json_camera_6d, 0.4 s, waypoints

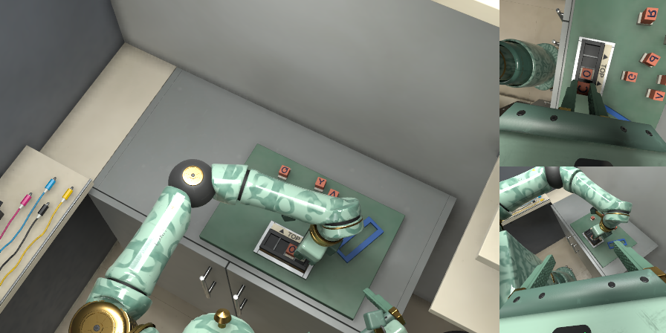R 151 248 1073, -36 -30 88, 81 -57 13, 110. L 116 180 1427, -28 40 87, 51 -71 49, 21. Base. Camera 1470, -4 -44 -90
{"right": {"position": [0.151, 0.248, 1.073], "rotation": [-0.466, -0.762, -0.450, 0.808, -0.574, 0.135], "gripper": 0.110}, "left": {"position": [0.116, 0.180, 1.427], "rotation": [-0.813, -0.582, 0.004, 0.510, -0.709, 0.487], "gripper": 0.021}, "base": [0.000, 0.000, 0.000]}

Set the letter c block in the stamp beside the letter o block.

{"right": {"position": [0.150, 0.249, 1.073], "rotation": [-0.466, -0.762, -0.450, 0.808, -0.574, 0.134], "gripper": 0.110}, "left": {"position": [0.116, 0.180, 1.431], "rotation": [-0.811, -0.585, 0.006, 0.514, -0.708, 0.485], "gripper": 0.000}, "base": [-0.001, 0.000, 0.000]}
